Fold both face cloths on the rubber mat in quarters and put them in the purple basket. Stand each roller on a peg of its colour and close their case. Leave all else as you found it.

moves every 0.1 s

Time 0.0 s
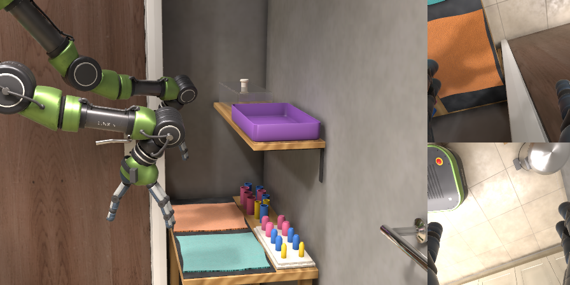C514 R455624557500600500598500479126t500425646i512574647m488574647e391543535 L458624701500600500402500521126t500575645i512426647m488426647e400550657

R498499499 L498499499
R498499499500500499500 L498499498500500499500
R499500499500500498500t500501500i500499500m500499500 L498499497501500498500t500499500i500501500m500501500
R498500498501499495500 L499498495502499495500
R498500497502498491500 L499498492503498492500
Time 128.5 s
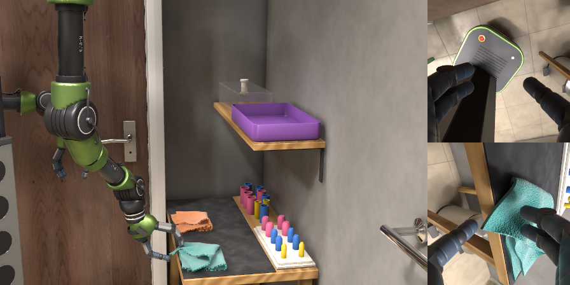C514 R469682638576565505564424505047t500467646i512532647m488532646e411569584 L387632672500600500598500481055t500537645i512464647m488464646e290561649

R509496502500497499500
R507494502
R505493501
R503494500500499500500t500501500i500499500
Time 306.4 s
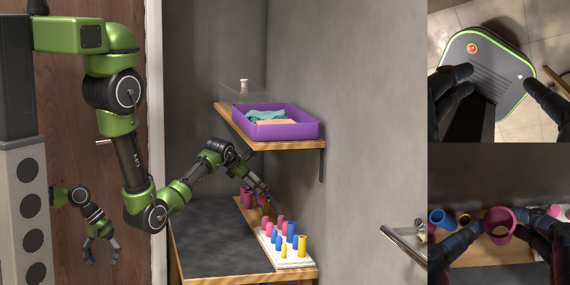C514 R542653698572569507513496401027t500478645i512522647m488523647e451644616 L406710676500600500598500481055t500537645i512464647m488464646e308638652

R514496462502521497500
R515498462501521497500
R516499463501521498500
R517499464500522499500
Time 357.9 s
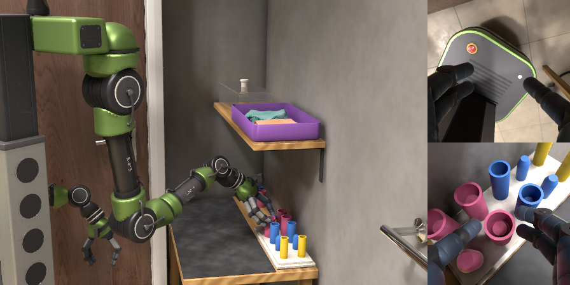C514 R544665662561569462449498414038t500472645i512527646m488527647e443647607 L406710676500600500598500481055t500537645i512464647m488464646e308638652

R499482500
R499478501500499500500
R499476505500497499500
R499476513500493499500
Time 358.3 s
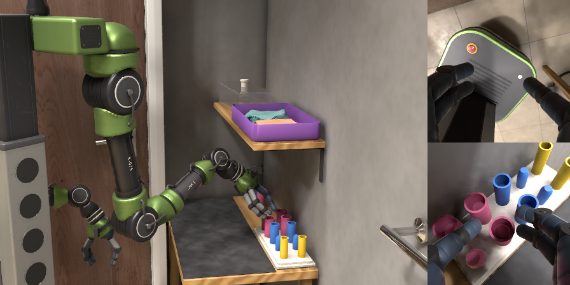C514 R544658663562569463450498413038t500472645i512527646m488527647e444647608 L406710676500600500598500481055t500537645i512464647m488464646e308638652

R499481524501488498500
R499486533501484497500
R499492540501481498500
R498496544501479499500
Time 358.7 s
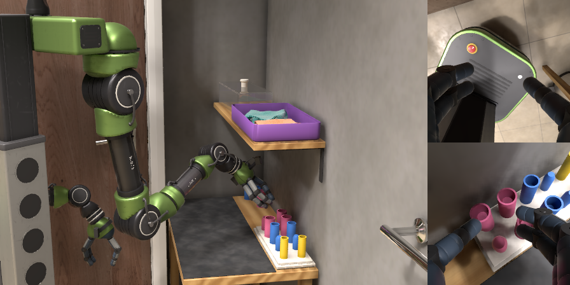C514 R544654675570567476468500405038t500472645i512527646m488527647e446646610 L406710676500600500598500481055t500537645i512464647m488464646e308638652

R499498546501478501500
R499499547501478501500
R499500547501478500500
R499500547501478500500
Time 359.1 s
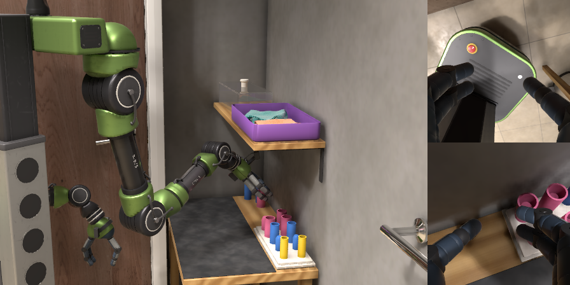C514 R544654692573568495493500400038t500472645i512527646m488527647e449645614 L406710676500600500598500481055t500537645i512464647m488464646e308638652

R499502547501478499500
R499502547502477498500
R499503547502477497500
R499502547502478497500
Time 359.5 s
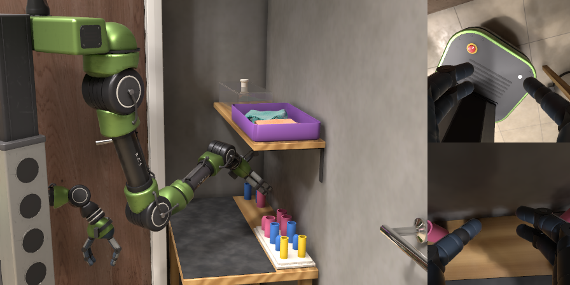C514 R544655709574566515519501402038t500472645i512527646m488527647e453643619 L406710676500600500598500481055t500537645i512464647m488464646e308638652

R499503547502478496500
R499504546502478496500
R499505545502479495500
R500505543502480495500
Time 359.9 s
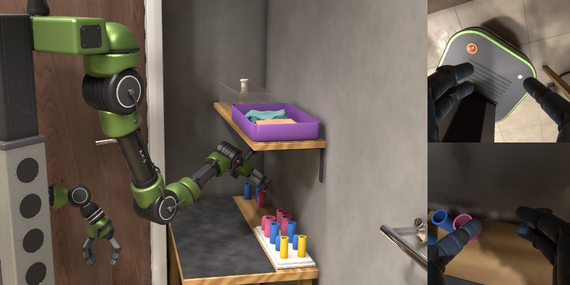C514 R544657725571562534543500410038t500472645i512527646m488527647e457641625 L406710676500600500598500481055t500537645i512464647m488464646e308638652

R500507541502481496500
R500509537501482497500
R500513530501485499500
R500517523501489499500
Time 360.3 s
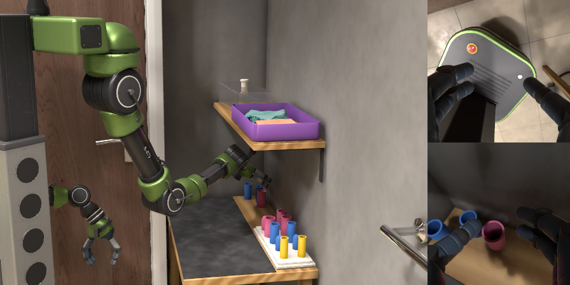C514 R544660738565559548560500420038t500472645i512527646m488527647e463637631 L406710676500600500598500481055t500537645i512464647m488464646e308638652

R499521513501493500500
R499522506
R499522501
R500519499
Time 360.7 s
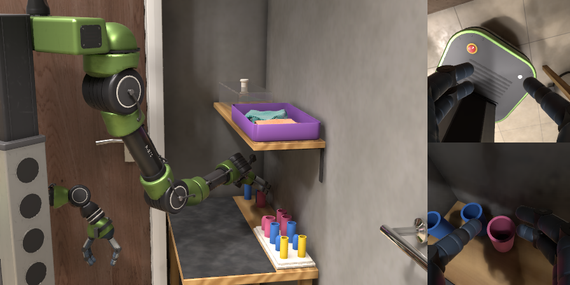C514 R544668741563559551563500423038t500472645i512527646m488527647e464636633 L406710676500600500598500481055t500537645i512464647m488464646e308638652

R500515499
R499512499
R499508499
R499505499
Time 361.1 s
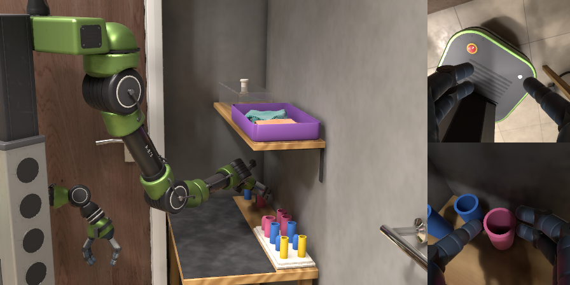C514 R544672741562559551563500423038t500472645i512527646m488527647e464636633 L406710676500600500598500481055t500537645i512464647m488464646e308638652

hold
hold
R500500499
Rt500505500i500495500m500495500
hold
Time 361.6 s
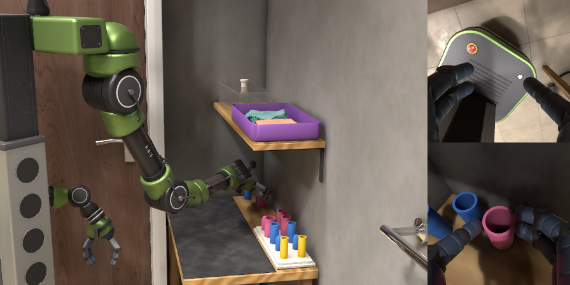C514 R544673741562559551563500423034t500474645i512525646m488525647e465636633 L406710676500600500598500481055t500537645i512464647m488464646e308638652

Rt500505500m500495500
Rt500505500i500495500m500495500
Rt500499500i500495500m500499500
Rt500501500i500499500
Rt500505499i500499500m500496499
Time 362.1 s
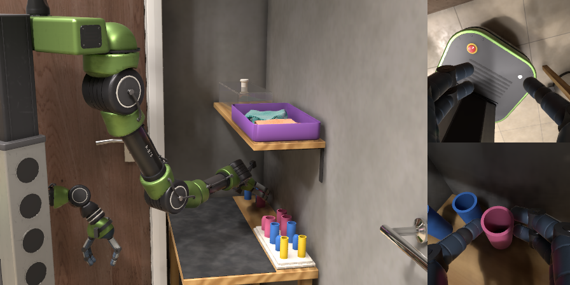C514 R544673741562559551563500423030t500475646i512522647m488523647e465636633 L406710676500600500598500481055t500537645i512464647m488464646e308638652

Rt500509497i500497498m500494498
Rt500510497i500494498m500492498
hold
Ri500493498
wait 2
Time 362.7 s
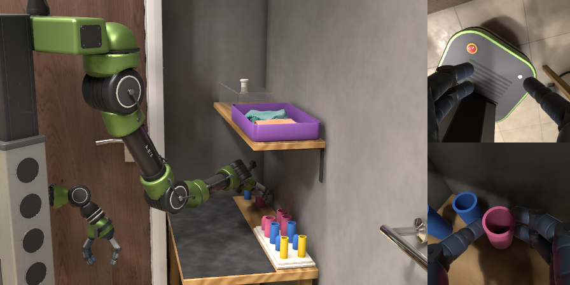C514 R544673741562559551563500423027t500478645i512522646m488523647e465636633 L406710676500600500598500481055t500537645i512464647m488464646e308638652

R499496500
R500492500499500500500
R500484499
R501476498497501501500
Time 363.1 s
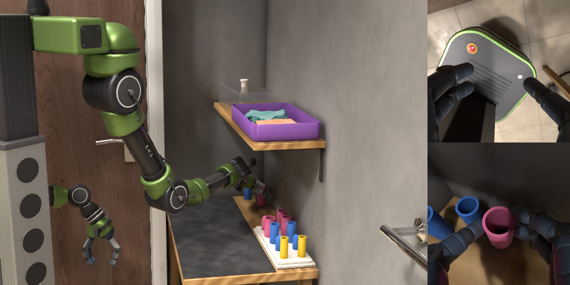C514 R544670741562559551563499423027t500478645i512522646m488523647e465635633 L406710676500600500598500481055t500537645i512464647m488464646e308638652

R500470492494506501500
R500467484492511502500
R498471474492516503500
R498476466494520503500
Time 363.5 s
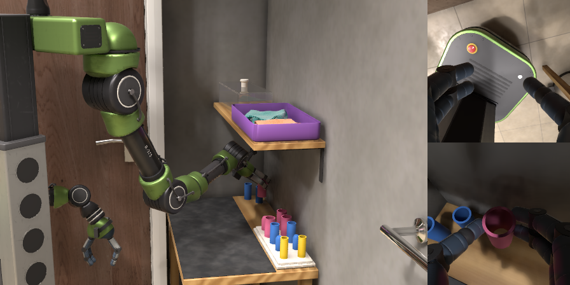C514 R544660735566565537553494415027t500478645i512522646m488523647e463636633 L406710676500600500598500481055t500537645i512464647m488464646e308638652

R498483461496522503500
R498486460498523502500
R498489459500523501500
R497491459501523500500
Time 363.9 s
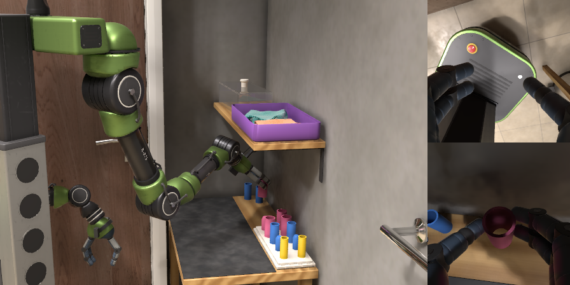C514 R544656721572568517529494405027t500478645i512522646m488523647e459639629 L406710676500600500598500481055t500537645i512464647m488464646e308638652

R497493459501522499500
R497494459501522498500
R498495458502522497500
R498496458502523495500
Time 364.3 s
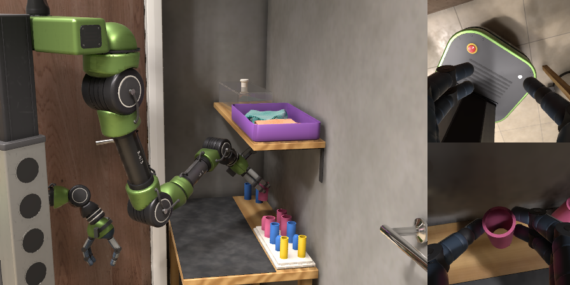C514 R543654706575566500503496400027t500478645i512522646m488523647e453642623 L406710676500600500598500481055t500537645i512464647m488464646e308638652

R498497458502523494500
R497497459502522494500
R498498459501522495500
R498500459501522496500
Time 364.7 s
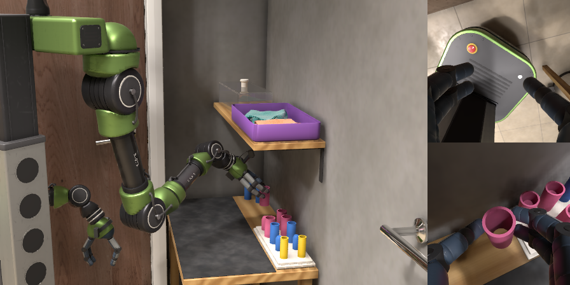C514 R542653691577561481477498403027t500478645i512522646m488523647e449644618 L406710676500600500598500481055t500537645i512464647m488464646e308638652

R499500461500521498500
R499501464500520500500
R499501470499517500500
R499501476499514500500
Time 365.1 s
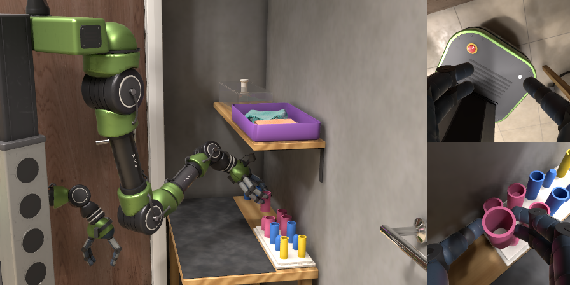C514 R542654679571561464456498410027t500478645i512522646m488523647e447645616 L406710676500600500598500481055t500537645i512464647m488464646e308638652

R499501482499510500500
R499501488500507500500
R500500493
hold
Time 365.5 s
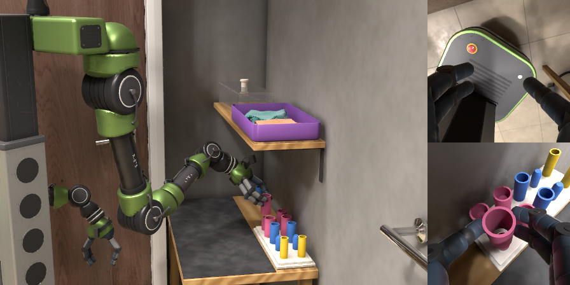C514 R542654675568561459449498414027t500478645i512522646m488523647e447645616 L406710676500600500598500481055t500537645i512464647m488464646e308638652

hold
hold
R499501499
R500504499500500501500m500491497
R500509499
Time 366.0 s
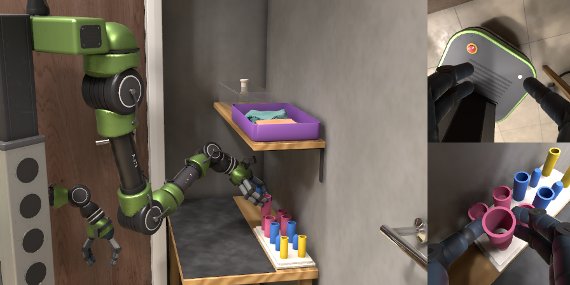C514 R542655675567561459449498414027t500478645i512522646m488522647e447645616 L406710676500600500598500481055t500537645i512464647m488464646e308638652

R500512499
R499515499501500501500
R499516499
R500518499
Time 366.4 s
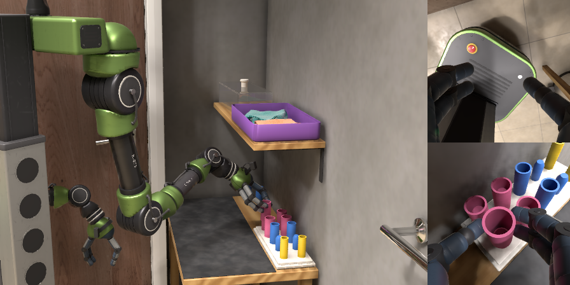C514 R542660675567562459449498414027t500478645i512521646m488522647e447645615 L406710676500600500598500481055t500537645i512464647m488464646e308638652

R500518499
R500516499
R499514499
R499510499
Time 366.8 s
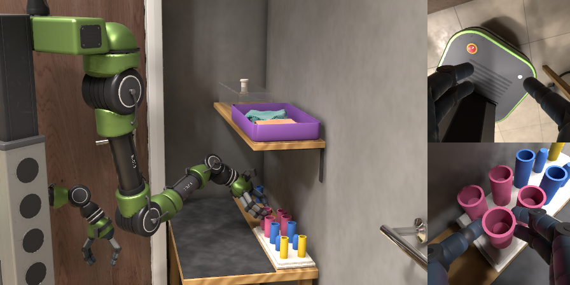C514 R542666675567562459449498414027t500478645i512521646m488522647e446646614 L406710676500600500598500481055t500537645i512464647m488464646e308638652

R499507499
hold
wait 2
Rt500506498i500495499m500494498
R500499500t500502500i500498500m500498500
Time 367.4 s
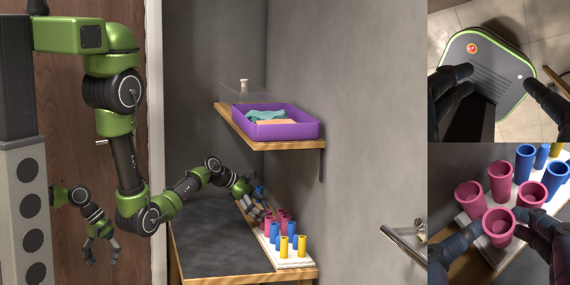C514 R542667675567562459449498414027t500478645i512521646m488522647e446646613 L406710676500600500598500481055t500537645i512464647m488464646e308638652

Rt500499500i500501500m500501500
Rt500498500i500502500m500502500
Rt500497500i500503500m500503500
Rt500497500i500504500m500504500
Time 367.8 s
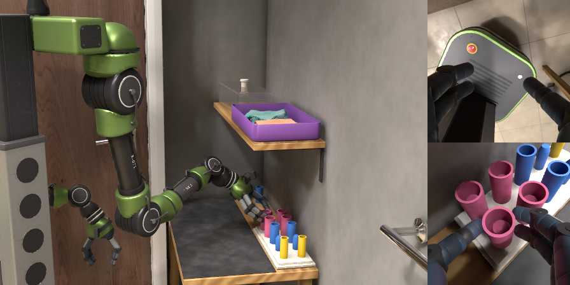C514 R542667675567562459449498414032t500475645i512524647m488525647e446646613 L406710676500600500598500481055t500537645i512464647m488464646e308638652

Rt500497500m500503500
hold
hold
Rt500499500i500501500
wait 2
R499498499
R499496499
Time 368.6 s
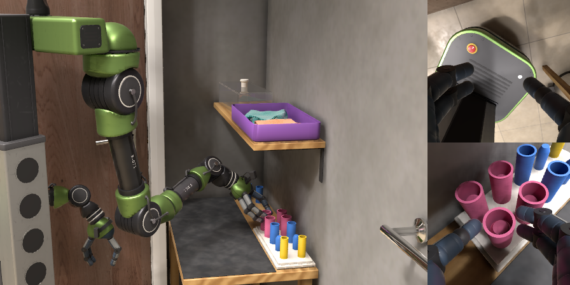C514 R542667675567562459449498414038t500472645i512527647m488528647e446646613 L406710676500600500598500481055t500537645i512464647m488464646e308638652

R499492499
R500487499
R500482500
R500478500
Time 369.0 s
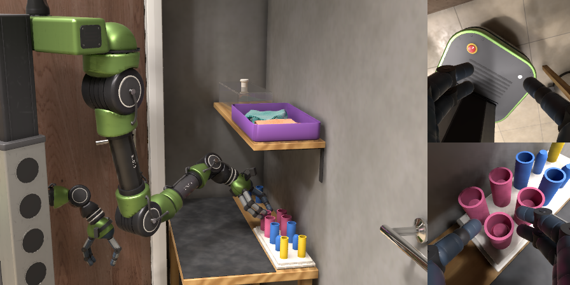C514 R542664675567562459449498414038t500472645i512527647m488528647e446646614 L406710676500600500598500481055t500537645i512464647m488464646e308638652

R500476506500499500500
R499477513501497500500
R499481524502495500500
R499486533502494501500
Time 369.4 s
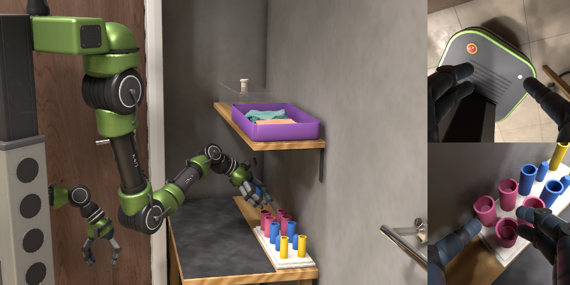C514 R542656679568563462452499413038t500472645i512527647m488528647e448645617 L406710676500600500598500481055t500537645i512464647m488464646e308638652

R500491541502493501500
R500495545502492502500
R500498546502492502500
R500499547502491503500
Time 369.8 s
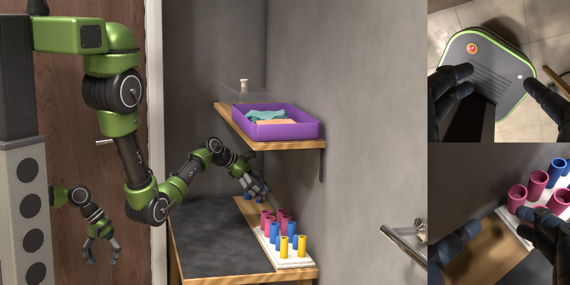C514 R542654694570565469459500409038t500472645i512527647m488528647e452642625 L406710676500600500598500481055t500537645i512464647m488464646e308638652

R500500548502491503500
R500500548502492502500
R500501547501492502500
R500501547501492502500
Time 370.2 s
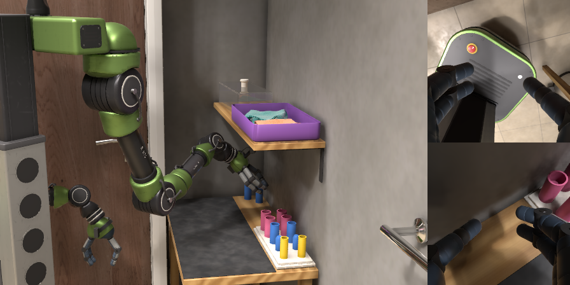C514 R542655711570567476468500405038t500472645i512527647m488528647e456637635 L406710676500600500598500481055t500537645i512464647m488464646e308638652

R500501547501492503500
R500502547501492502500
R500502547501492502500
R500503547501491502500
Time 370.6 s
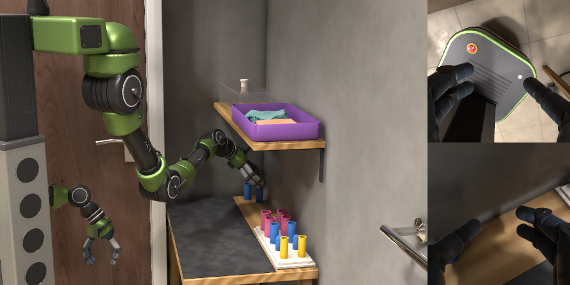C514 R543656728570569483477500403038t500472645i512527647m488528647e459631645 L406710676500600500598500481055t500537645i512464647m488464646e308638652

R500503546501491502500
R499504544501492502500
R499505541501493502500
R500508537501493502500
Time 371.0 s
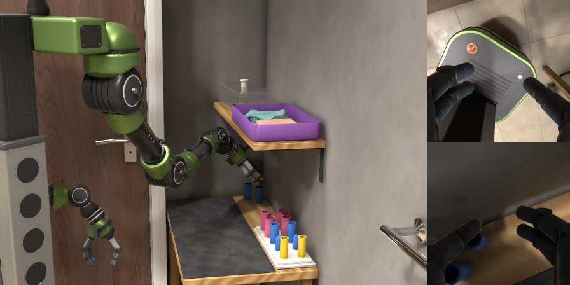C514 R543657744570570490486500401038t500472645i512527647m488528647e463623655 L406710676500600500598500481055t500537645i512464647m488464646e308638652

R500512530501494502500
R500517523
R500520514501497501500
R499522506
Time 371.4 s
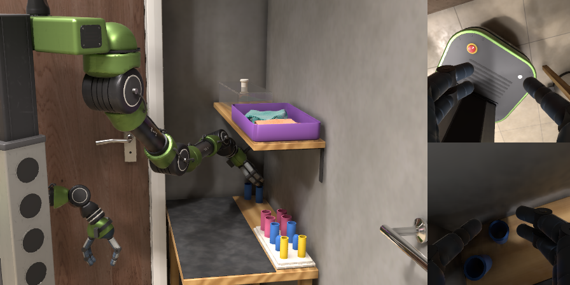C514 R543663753569572493491500400038t500472645i512527647m488528647e465616661 L406710676500600500598500481055t500537645i512464647m488464646e308638652

R499521501
R499518499
R500515499
R500511499
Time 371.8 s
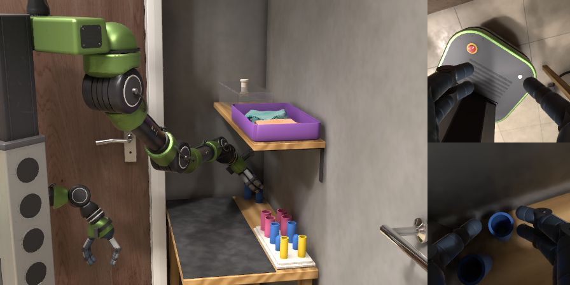C514 R543670754569572494492500400038t500472645i512527647m488528647e466614662 L406710676500600500598500481055t500537645i512464647m488464646e308638652

R500508499
R500504499
hold
R500500499
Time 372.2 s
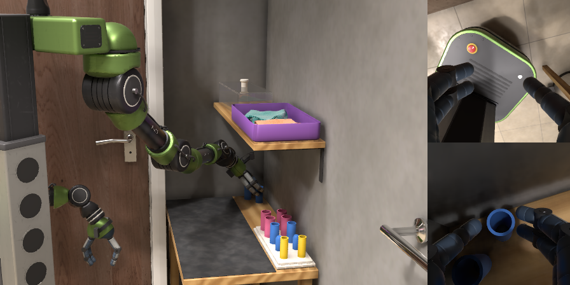C514 R543672754569572495492500400038t500472645i512527647m488528647e466614663 L406710676500600500598500481055t500537645i512464647m488464646e308638652

hold
Rt500505500i500495500m500494500
hold
Rt500505500i500495500m500494500
Rt500505500i500495500m500494500
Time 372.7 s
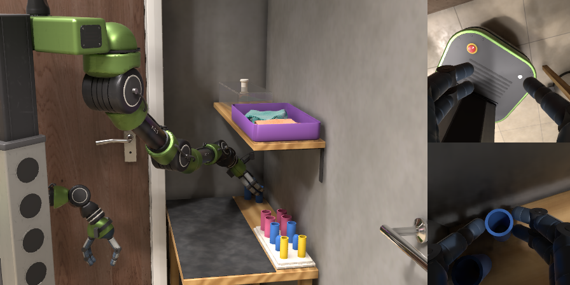C514 R543672754569572495492500400028t500477645i512522647m488522647e466614663 L406710676500600500598500481055t500537645i512464647m488464646e308638652

Rt500505500i500495500m500494500
Rt500505500i500495500m500494500
Rt500499500i500495500m500499499
Rt500503499i500499500m500496499
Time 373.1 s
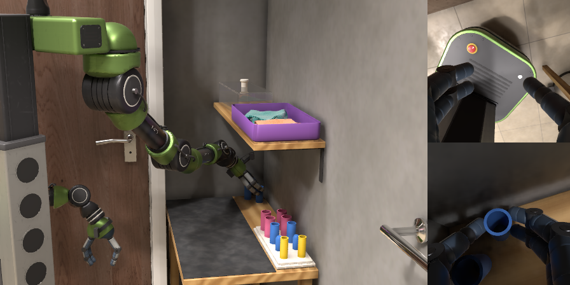C514 R543672754569572495492500400024t500478646i512518647m488520647e466614663 L406710676500600500598500481055t500537645i512464647m488464646e308638652

Rt500507498i500497499m500494498
Rt500511497i500496498m500492498
Rt500510496i500494497m500492497
Ri500493497m500491497
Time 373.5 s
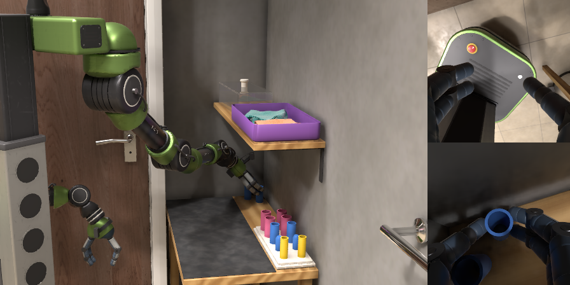C514 R543672754569572495492500400021t500480645i512519646m488519647e466614663 L406710676500600500598500481055t500537645i512464647m488464646e308638652

Rt500509497i500493498
hold
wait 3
R500499498
hold
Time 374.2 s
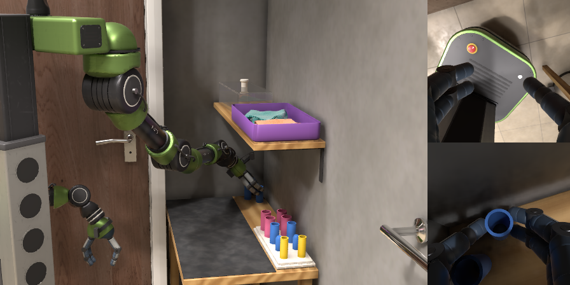C514 R543672753569572495492500400021t500480645i512519646m488519647e466614663 L406710676500600500598500481055t500537645i512464647m488464646e308638652

hold
hold
R500496499
R500492498501500500500
R500485498502500500500
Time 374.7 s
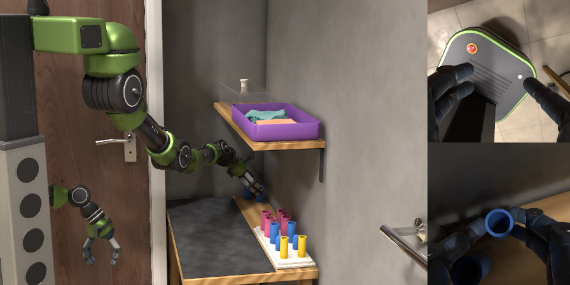C514 R543671753569572495492500400021t500480645i512519646m488519647e466614662 L406710676500600500598500481055t500537645i512464647m488464646e308638652

R500480495503500501500
R500475488502501500500
R499473479502501500500
R498475468501502500500
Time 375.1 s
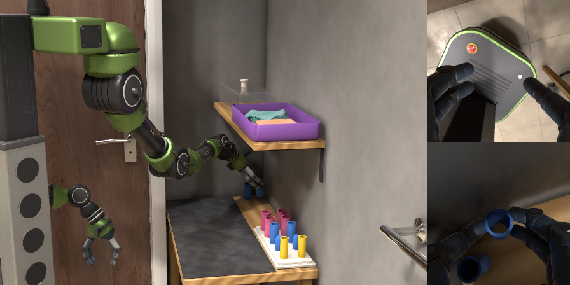C514 R543664750569572496491503400021t500480645i512519646m488519647e465620657 L406710676500600500598500481055t500537645i512464647m488464646e308638652

R497479459
R496484453
R496487451499502500500
R497489450
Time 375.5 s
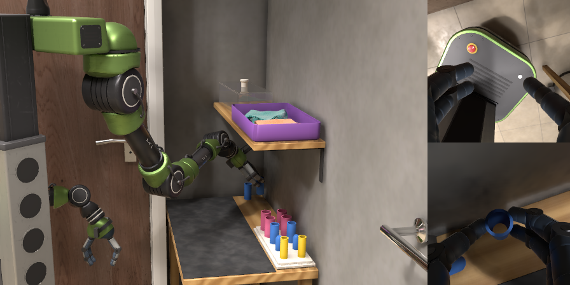C514 R542658736569573496490504401021t500480645i512519646m488519647e461630645 L406710676500600500598500481055t500537645i512464647m488464646e308638652

R497489450499503500500
R498489450
R499488450500503500500
R499488451500504499500
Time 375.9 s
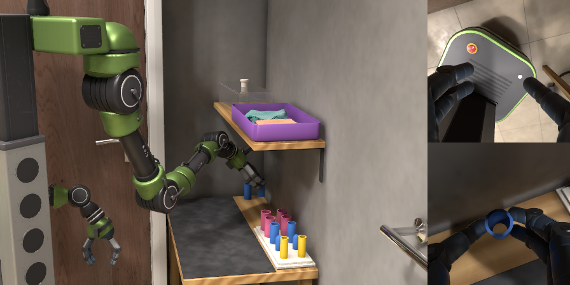C514 R541654719568573494488503401021t500480645i512519646m488519647e457638634 L406710676500600500598500481055t500537645i512464647m488464646e308638652

R499489451500504499500
R499490451499505500500
R501491450499505500500
R502493450499505500500
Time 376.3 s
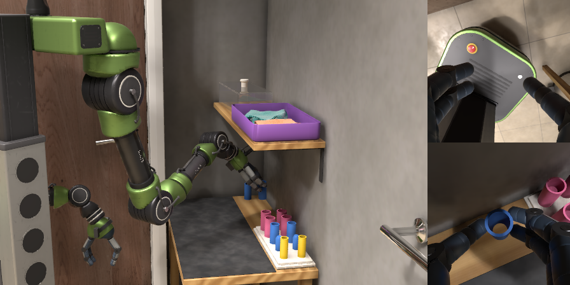C514 R541651702568572491483504402021t500480645i512519646m488519647e453642624 L406710676500600500598500481055t500537645i512464647m488464646e308638652

R504495450500505500500
R505496450500506500500
R506497450500508500500
R507498450499509500500
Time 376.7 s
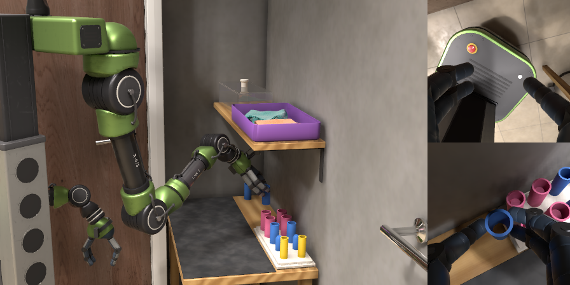C514 R542649685567573486476504403021t500480645i512519646m488519647e450645615 L406710676500600500598500481055t500537645i512464647m488464646e308638652

R507499451499510500500
R508499451499512500500
R508499451500513500500
R508499451500514500500
